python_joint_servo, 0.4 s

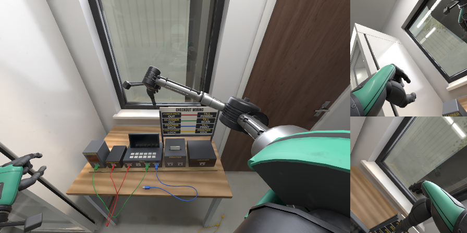R joints 72 41 -61 88 28 -81 55, 642 -255 1243, 23 -19 -96, 92 -29 27, 96, tips 15 -12 123, 21 106 124, 4 106 125, -13 107 122, -29 104 102. L joints -1 59 -23 118 -71 -25 121, 520 222 1174, 86 -22 -47, -45 11 -88, 17, tips 15 -24 124, 15 -69 126, 6 -43 74, -10 -40 66, -21 -39 60. Torso joints 452. Base. Head -32 34. Camera 76 -47 1529, 70 -43 -57, -52 -85 0
right.servo_j([1.264, 0.712, -1.069, 1.535, 0.488, -1.418, 0.957])
right.gripper.move(0.096)
right.move_thumb(0.015, -0.012, 0.123)
right.move_index(0.021, 0.106, 0.124)
right.move_middle(0.004, 0.106, 0.125)
right.move_ring(-0.013, 0.107, 0.122)
right.move_little(-0.029, 0.104, 0.102)
left.servo_j([-0.026, 1.025, -0.407, 2.066, -1.238, -0.443, 2.115])
left.gripper.move(0.017)
left.move_thumb(0.015, -0.024, 0.124)
left.move_index(0.015, -0.069, 0.126)
left.move_middle(0.006, -0.043, 0.074)
left.move_ring(-0.010, -0.040, 0.066)
left.move_little(-0.021, -0.039, 0.060)
torso.move(0.452)
base.move(0.000, 0.000, 0.000)
head.move(-0.551, 0.602)

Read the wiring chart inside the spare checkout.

right.servo_j([1.358, 0.860, -1.132, 1.459, 0.801, -1.470, 0.995])
right.move_index(0.021, 0.105, 0.124)
right.move_ring(-0.012, 0.107, 0.121)
right.move_little(-0.029, 0.104, 0.103)
left.servo_j([-0.027, 1.024, -0.406, 2.066, -1.238, -0.442, 2.115])
left.move_thumb(0.015, -0.024, 0.125)
left.move_little(-0.021, -0.039, 0.059)
